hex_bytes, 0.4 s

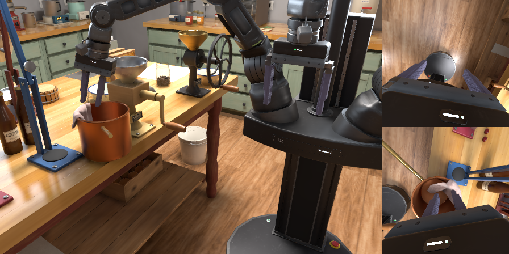R -316 367 927, -25 97 -5, -96 -24 10, 36. L 238 282 688, 0 100 0, -86 0 51, 110. Camera 1427, 0 45 89, 100 0 0

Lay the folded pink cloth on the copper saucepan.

7329DF8F886476D6B6ABB800800800800800800000
